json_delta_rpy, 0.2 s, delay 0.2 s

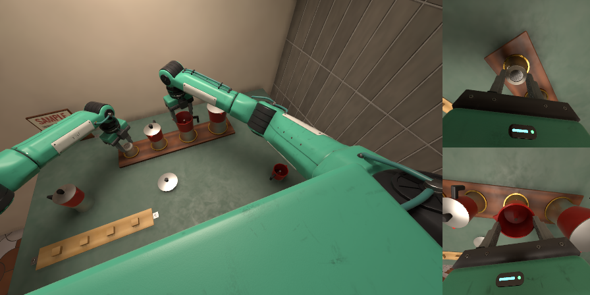R 710 -66 163, 1 0 -100, 28 -96 1, 72. L 707 223 76, 1 0 -100, 76 -65 1, 45. Base. Camera 115 -26 719, 54 -21 -82, -36 -93 0

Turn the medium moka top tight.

{"right": {"position": {"x": -0.2, "y": -0.3, "z": -0.4}, "rotation": {"roll": -0.2, "pitch": -0.1, "yaw": -19.3}}, "left": {"grip": 0.33}}
